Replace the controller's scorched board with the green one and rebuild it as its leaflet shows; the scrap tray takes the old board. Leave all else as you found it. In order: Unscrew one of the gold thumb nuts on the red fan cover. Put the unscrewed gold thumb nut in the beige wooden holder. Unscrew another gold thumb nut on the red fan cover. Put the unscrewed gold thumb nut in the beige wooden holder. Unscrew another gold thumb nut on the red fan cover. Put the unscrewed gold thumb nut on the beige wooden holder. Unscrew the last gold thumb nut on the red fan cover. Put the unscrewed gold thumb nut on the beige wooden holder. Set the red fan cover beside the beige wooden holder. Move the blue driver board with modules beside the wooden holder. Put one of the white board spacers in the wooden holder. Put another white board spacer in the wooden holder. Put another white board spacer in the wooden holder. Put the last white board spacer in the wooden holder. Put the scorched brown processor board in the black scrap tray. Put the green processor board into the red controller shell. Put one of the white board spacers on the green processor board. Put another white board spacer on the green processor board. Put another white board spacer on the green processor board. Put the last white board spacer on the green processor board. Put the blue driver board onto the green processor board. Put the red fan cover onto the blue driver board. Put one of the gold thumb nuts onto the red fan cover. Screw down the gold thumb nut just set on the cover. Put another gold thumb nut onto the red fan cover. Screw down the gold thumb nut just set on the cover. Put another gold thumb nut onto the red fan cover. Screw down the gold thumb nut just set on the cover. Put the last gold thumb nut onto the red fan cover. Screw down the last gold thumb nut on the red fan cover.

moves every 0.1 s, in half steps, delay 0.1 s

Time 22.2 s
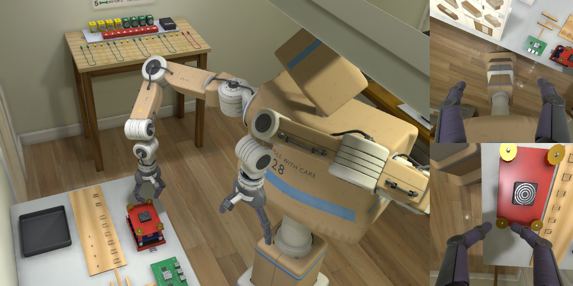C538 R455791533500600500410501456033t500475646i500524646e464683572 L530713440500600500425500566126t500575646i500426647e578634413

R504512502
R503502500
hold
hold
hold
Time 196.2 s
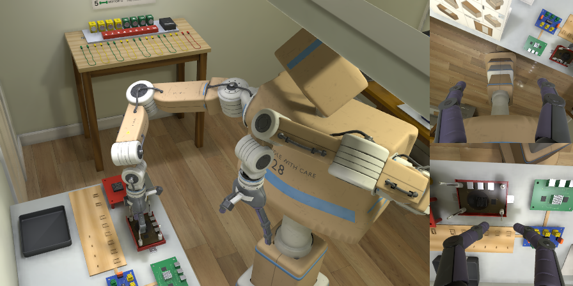C538 R451785499500600500541500409043t500470646i500530646e455691546 L530713440500600500425500566126t500575646i500426647e578634413

hold
R503496500
hold
R504502499t500510500i500495500
R504512499
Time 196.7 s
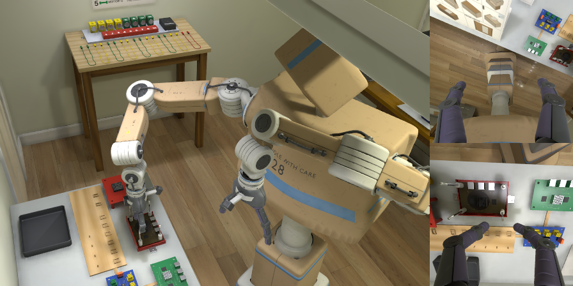C538 R451785499500600500541500409043t500470646i500530646e455691546 L530713440500600500425500566126t500575646i500426647e578634413

R503524500t500504500i500495500
R502534499t500503500i500495500
R503536497i500495500
R504534499498498501500t500501500i500498500
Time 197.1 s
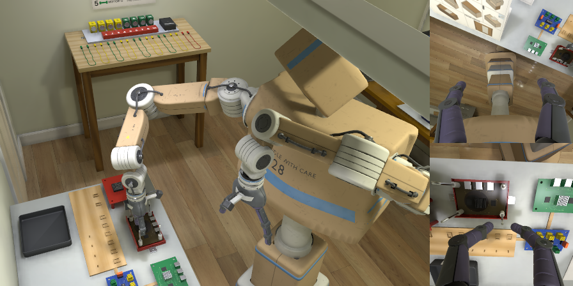C538 R451792499500600500541500409029t500478646i500523646e455695544 L530713440500600500425500566126t500575646i500426647e578634413

R504534499t500506498i500491497
R503540500t500503499i500495499
R503540500t500509497i500487496
R503534500t500497502i500503502
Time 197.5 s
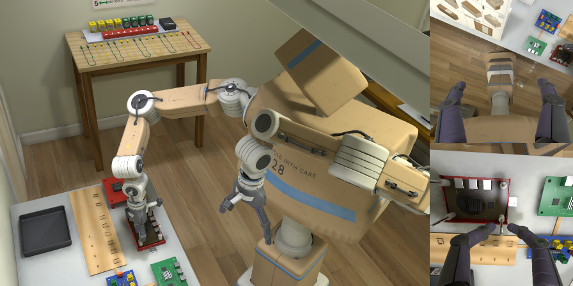C538 R451799499500600500541500409018t500483645i500517645e456698543 L530713440500600500425500566126t500575646i500426647e578634413

R503530500t500496502
R503524500
R503514500
hold
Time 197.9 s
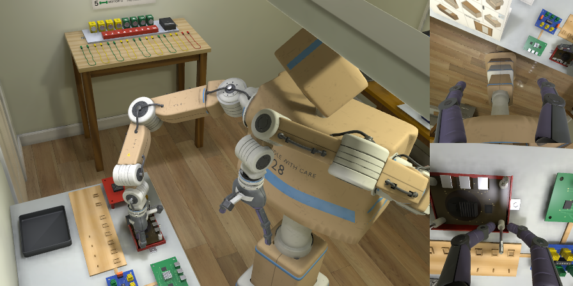C538 R451807499500600500541500409022t500480646i500519647e457703540 L530713440500600500425500566126t500575646i500426647e578634413

hold
hold
Rt500506500i500495500
hold
Rt500506500i500494500
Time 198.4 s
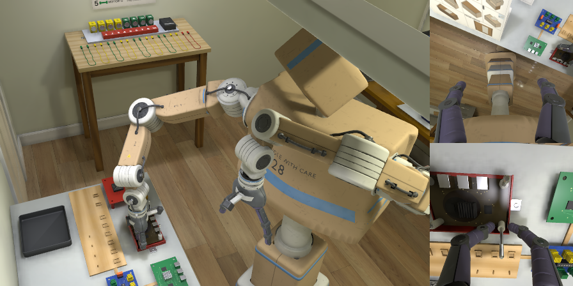C538 R451808499500600500541500409019t500483646i500518647e457703540 L530713440500600500425500566126t500575646i500426647e578634413

Rt500506500i500494500
Rt500505500i500494500
Rt500502499i500498499
Rt500505497i500492496
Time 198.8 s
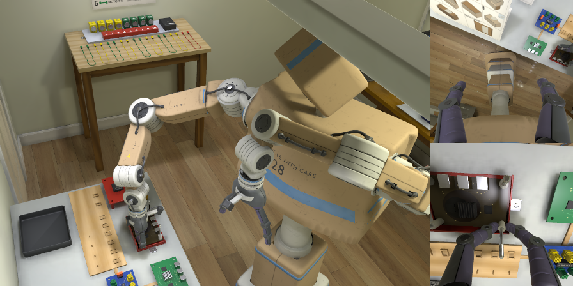C538 R451808499500600500541500409010t500488647i500514648e457703540 L530713440500600500425500566126t500575646i500426647e578634413

Rt500509495i500486493
Rt500511495i500483492
Ri500484493
R503488500
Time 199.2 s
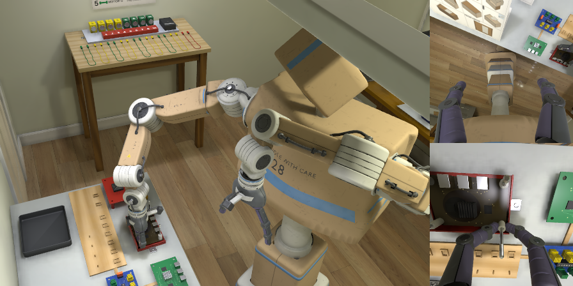C538 R451808499500600500541500409008t500488646i500513646e457703540 L530713440500600500425500566126t500575646i500426647e578634413

R503472500t500507497i500489496
R503456500t500504499i500493498e491474502
R503446500
R504444502
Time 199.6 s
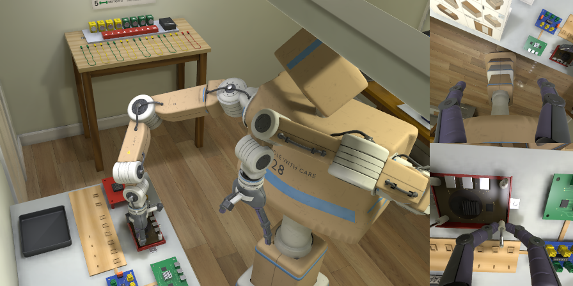C538 R451801499500600499542500409009t500488646i500513647e456698542 L530713440500600500425500566126t500575646i500426647e578634413

R503442500t500506498i500492497
R503444500502500499500t500507497i500491496
R503442500i500490496
R500450494t500508496i500488495
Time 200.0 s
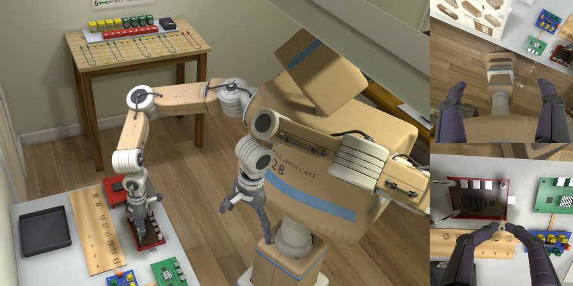C538 R451789499500600500542500409008t500488646i500513646e455692545 L530713440500600500425500566126t500575646i500426647e578634413

R500462484t500509496i500486494
R497478466t500508497i500488495
R489490445t500504499i500493498
R487506440
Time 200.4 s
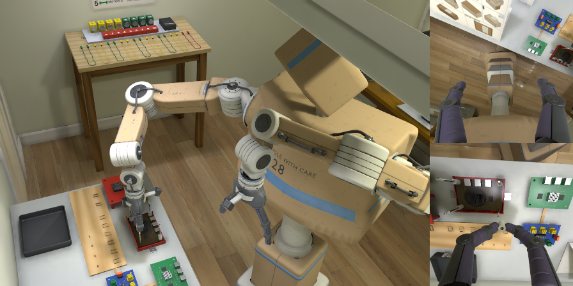C538 R450783494500600500541500409008t500488646i500513646e454691539 L530713440500600500425500566126t500575646i500426647e578634413

R490524450501502502500
R498546470t500505498i500492497
R501570489t500507497i500490496
R502582499i500489495
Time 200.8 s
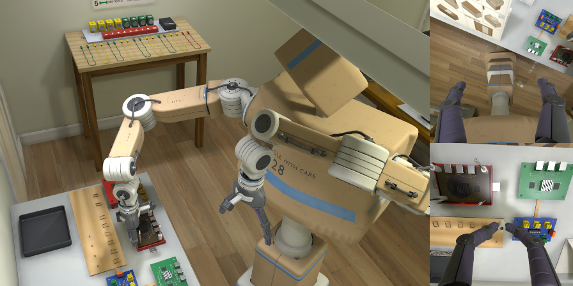C538 R447791484500600501541501409008t500488646i500513647e455697529 L530713440500600500425500566126t500575646i500426647e578634413

R503582503t500509496i500487494
R504568502i500486494
R503544500t500511495i500485493
R503526500
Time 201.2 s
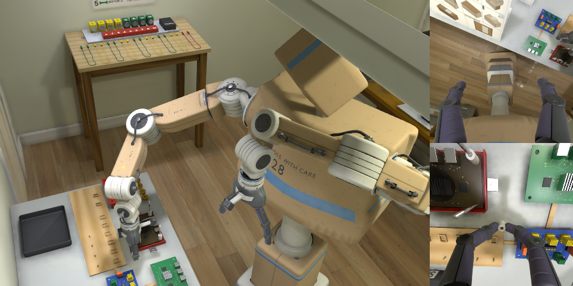C538 R447808484500600501541501409007t500488646i500512646e458706525 L530713440500600500425500566126t500575646i500426647e578634413

R504518502t500509496i500487495
R503510500t500505498i500492497
Rt500504498i500494498
hold
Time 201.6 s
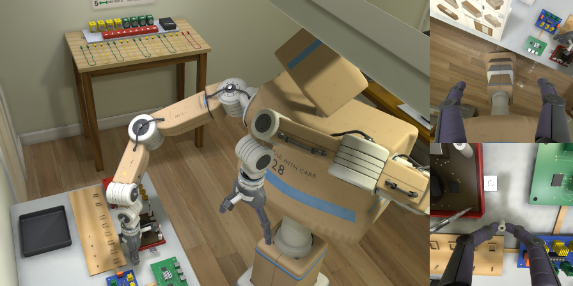C538 R447812484500600501541501409007t500488646i500512646e459707524 L530713440500600500425500566126t500575646i500426647e578634413

hold
Rt500503499i500496499
Rt500501500i500499500
Rt500498500i500502500
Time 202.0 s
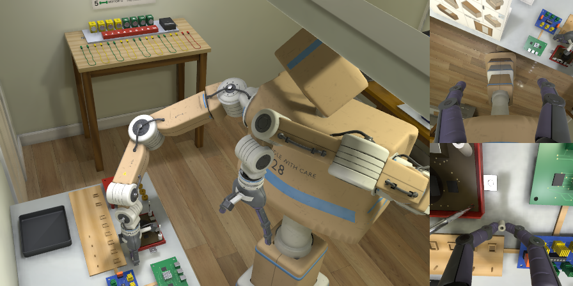C538 R447812484500600500541501409008t500488646i500513647e459707524 L530713440500600500425500566126t500575646i500426647e578634413

Rt500496500i500504500
Rt500493500i500507500
Rt500493500i500506500
Rt500496500i500504500
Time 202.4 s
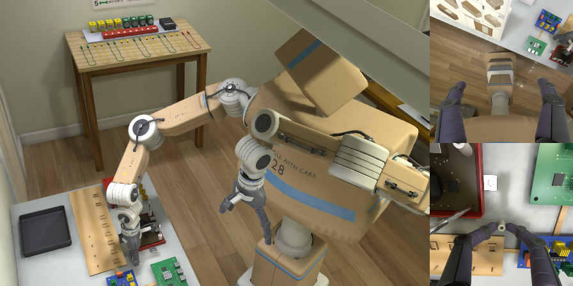C538 R447812484500600500541501409019t500482646i500518647e459707524 L530713440500600500425500566126t500575646i500426647e578634413

Ri500501500
R504484502
R504464502e490476506
R503442500
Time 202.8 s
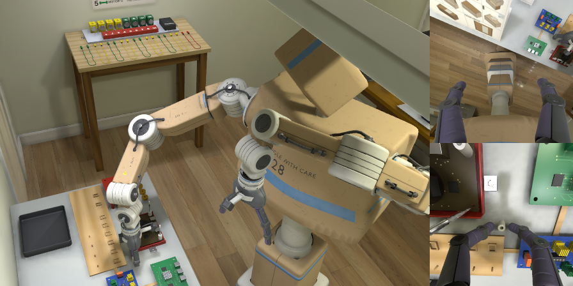C538 R447810484500600500541500409024t500480646i500520647e458705525 L530713440500600500425500566126t500575646i500426647e578634413

R503424500
R503416500
R504410502
R513422512502486499500
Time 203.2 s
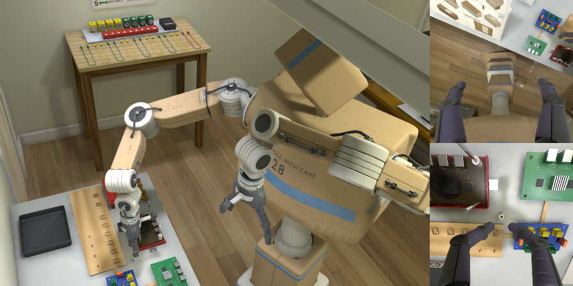C538 R447794484499600500541500409024t500480646i500520647e455696531 L530713440500600500425500566126t500575646i500426647e578634413

R528450529502464499500
R544474547502442499500
R560490565502420499500
R568496571502412499500
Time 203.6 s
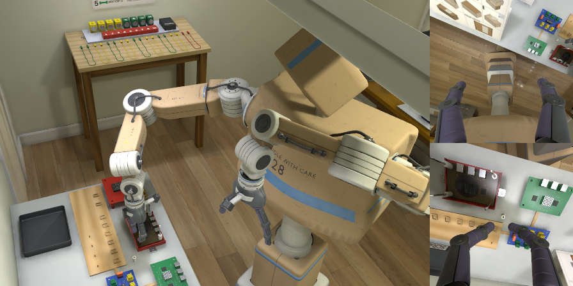C538 R454785492499600500568501427024t500480646i500520647e454692541 L530713440500600500425500566126t500575646i500426647e578634413

R568498571500412497500
R553506554499432498500
R532522533500460500500
R517544517502480499500e503516497
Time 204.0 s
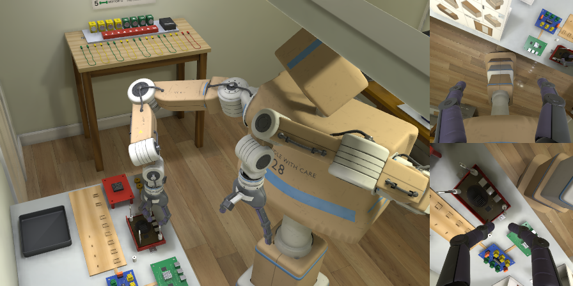C538 R466786505499600499597501475024t500480646i500520647e456692551 L531713440500600500425500566126t500575646i500426647e578634413

R510566505502492499500e502528485
R503572500e504534483
R501564502e505532485
R501548502e505524488
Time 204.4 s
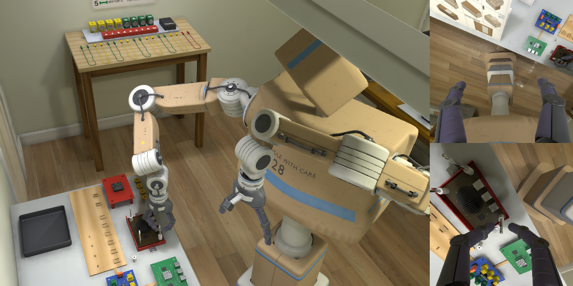C538 R467801506500600501598500482024t500480646i500520647e457699547 L530713440500600500425500566126t500575646i500426647e578634413

R504532502
R506518500
hold
hold
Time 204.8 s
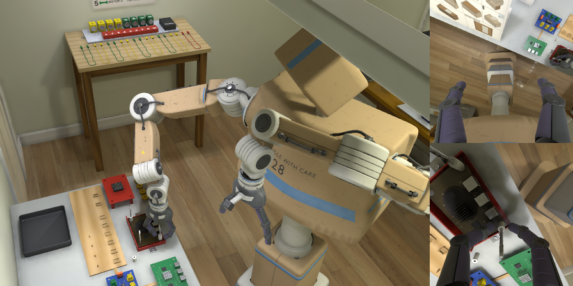C538 R468808506500600500598500481024t500480646i500520647e458701546 L530713440500600500425500566126t500575646i500426647e578634413

hold
R502496499t500505500i500495500
hold
Rt500505500i500495500
Rt500505500i500495500
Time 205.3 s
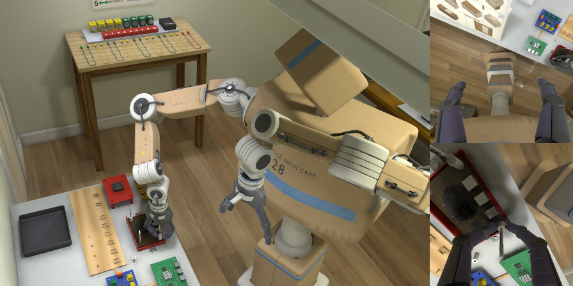C538 R467808506500600500598500481015t500484646i500516647e458701546 L530713440500600500425500566126t500575646i500426647e578634413

Rt500505500i500495500
Rt500505500i500495500
Rt500501499i500496498
R503494500t500505497i500490495
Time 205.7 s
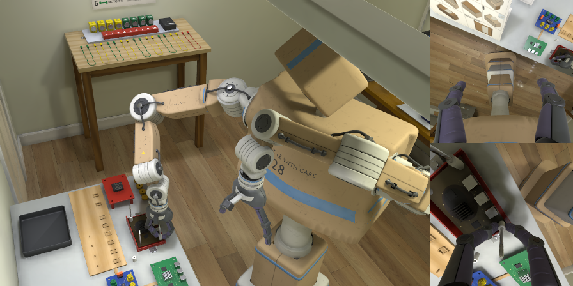C538 R467807506500600500598500481009t500488646i500513647e458701546 L530713440500600500425500566126t500575646i500426647e578634413

R503480500t500509496i500485493
R503464500498500501500t500511495i500485493
R503450500
R503444500
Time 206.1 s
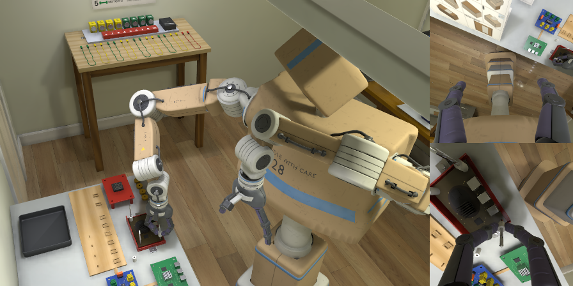C538 R467801506499600499598501481007t500488645i500512646e457698548 L530713440500600500425500566126t500575646i500426647e578634413

R503442500
R503442500i500485494
R503442500
R500446497502502499500
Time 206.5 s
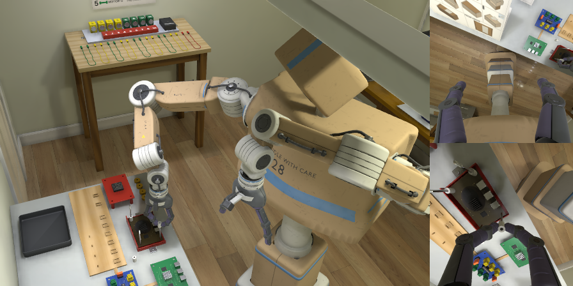C538 R467789506499600499598501481007t500488645i500512646e456692551 L530713440500600500425500566126t500575646i500426647e578634413

R489460494502514499500
R474474488500530500500
R453488480500554500500
R432494472500574500500
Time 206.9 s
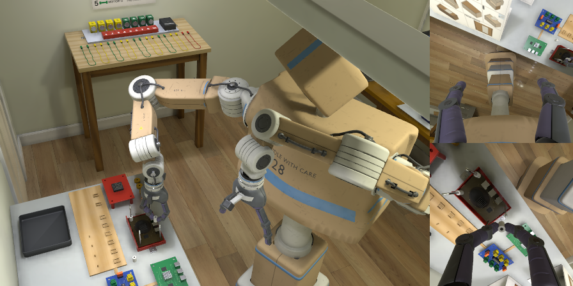C538 R461783504500600499591500459007t500488645i500512646e456689551 L530713440500600500425500566126t500575646i500426647e578634413

R424496468500584500500
R427498468501584502500e491498460
R441512475501570502500
R459528483500548503500
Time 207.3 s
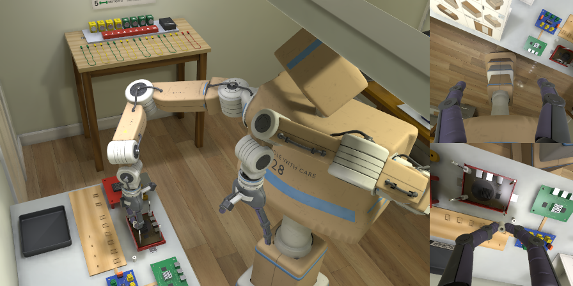C538 R445784497500600500551500414007t500488645i500512646e454690543 L530713440500600500425500566126t500575646i500426647e578634413

R479554492500526503500
R493578498
R501584502498500501500
R504582502
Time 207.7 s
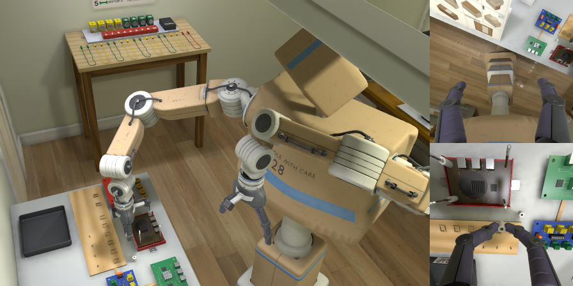C538 R441800496500600500540500409007t500488645i500512646e455698537 L530713440500600500425500566126t500575646i500426647e578634413

R504560502
R506538500
R506524500
R504516502
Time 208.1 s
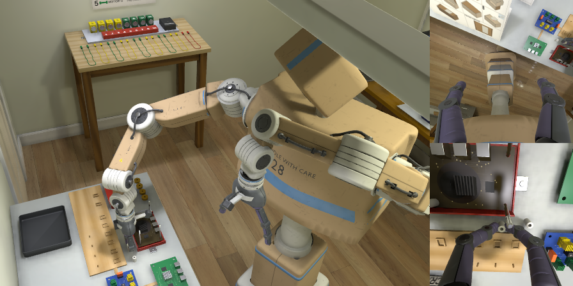C538 R441811496500600500541500409007t500488645i500512646e457704534 L530713440500600500425500566126t500575646i500426647e578634413

R504506502
hold
hold
hold
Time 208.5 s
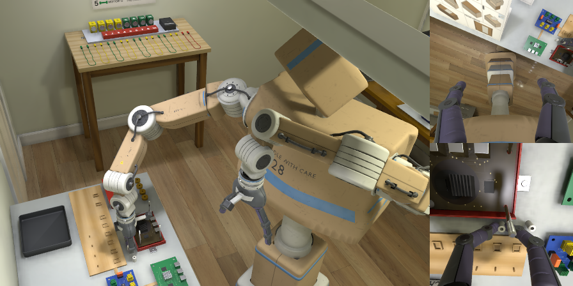C538 R441812496500600500541500409007t500488645i500512646e458705533 L530713440500600500425500566126t500575646i500426647e578634413

Rt500505498i500492497
Rt500499500i500499500
Rt500498500i500502500
Rt500496500i500504500
Rt500494500i500507500
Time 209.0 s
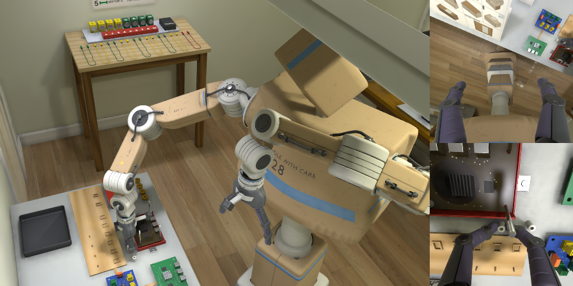C538 R441812496500600500541500409010t500486645i500513647e458705533 L530713440500600500425500566126t500575646i500426647e578634413

Rt500494500i500507500
Ri500504500
Ri500502500
R503486500
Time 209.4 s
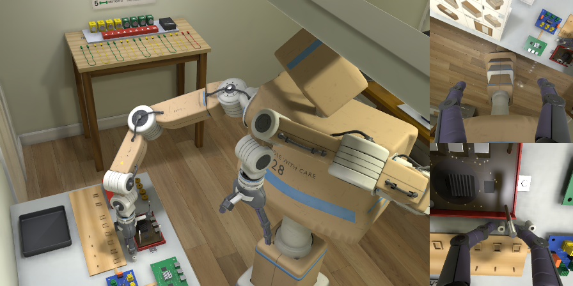C538 R441812496500600500541500409023t500480645i500520646e458705533 L530713440500600500425500566126t500575646i500426647e578634413

R503466500
R503444500
R504428502t500500501
R504416502
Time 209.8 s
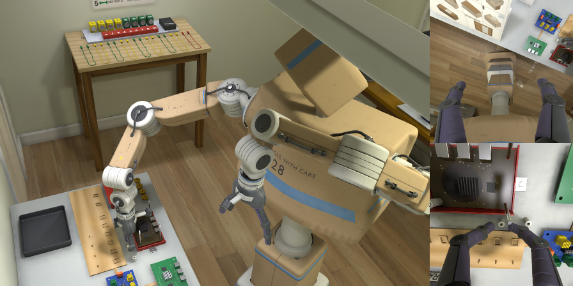C538 R441804496499600500541500409023t500480645i500520646e456699538 L530713440500600500425500566126t500575646i500426647e578634413

R504408502
R506422513502508499500e493458522
R512448529502522499500
R522472552502540499500
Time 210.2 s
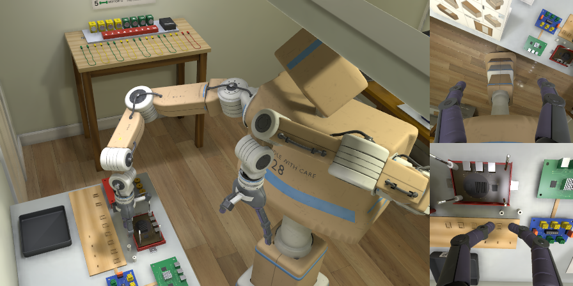C538 R442787498499600500537500407024t500480646i500520646e455691545 L530713440500600500425500566126t500575646i500426647e578634413

R530488580502558499500
R535496594500570500500
R538498600500574500500
R538496595499570498500
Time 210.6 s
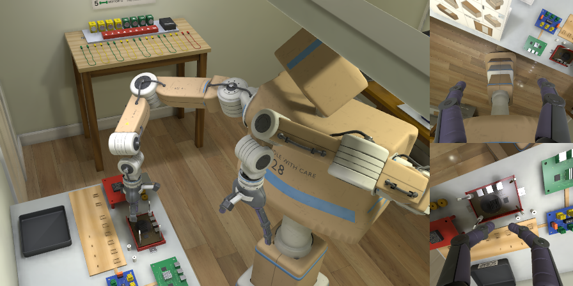C538 R448785516499600500492500400024t500480646i500520646e460687563 L530713440500600500425500566126t500575646i500426647e578634413

R534496587499564498500
R526506565500548500500
R516524539502528499500
R509546516502512499500
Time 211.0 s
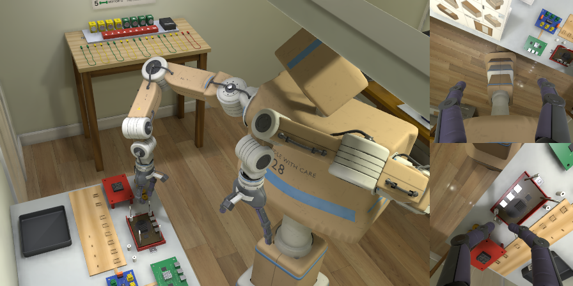C538 R454787532499600500452500412024t500480646i500520646e465684573 L531713440500600500425500566126t500575646i500426647e578634413

R504568505500504500500
R503570503
R504558502
R504542502498500501500
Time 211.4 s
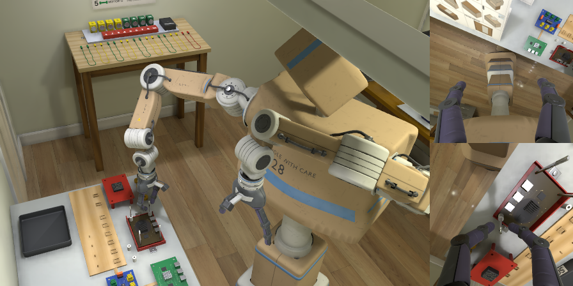C538 R455801534500600501449501414024t500480646i500520646e463691568 L530713440500600500425500566126t500575646i500426647e578634413

R503530500
R504518499
hold
hold
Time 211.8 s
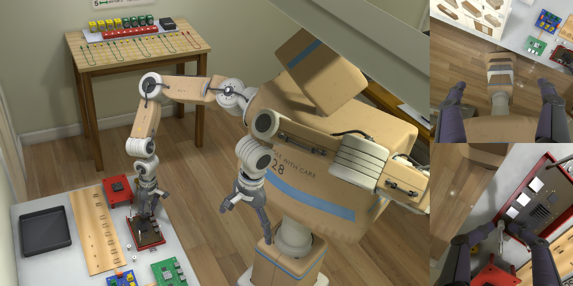C538 R455808534500600500449500414024t500480646i500520646e463694566 L530713440500600500425500566126t500575646i500426647e578634413

hold
Rt500506500i500495500
hold
Rt500506500
Rt500506500i500495500
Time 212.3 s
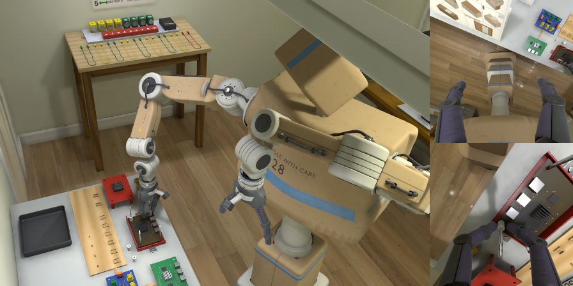C538 R455808534500600500449500414014t500485646i500516647e463693566 L530713440500600500425500566126t500575646i500426647e578634413

Rt500506500i500495500
Rt500501499i500495500
Rt500503498i500498499
Rt500507497i500493497
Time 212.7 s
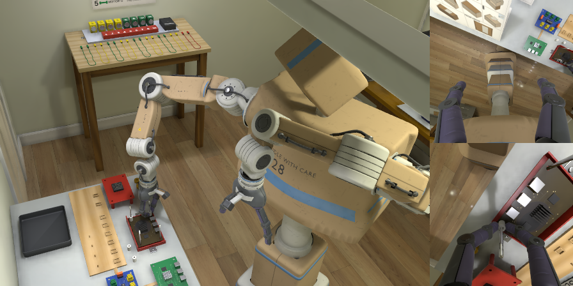C538 R455808534500600500449500414010t500487647i500513647e463693566 L530713440500600500425500566126t500575646i500426647e578634413

Rt500512495i500487494
Rt500514494i500485493
Ri500485493
Rt500512495
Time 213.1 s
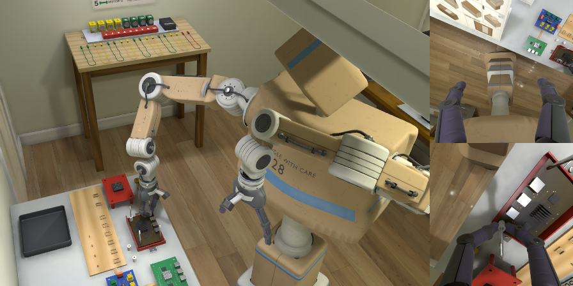C538 R455808534500600500449500414007t500489646i500512646e463693566 L530713440500600500425500566126t500575646i500426647e578634413

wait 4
R503494497
R503478497
R502460499
R503448500499500498500
R503442500
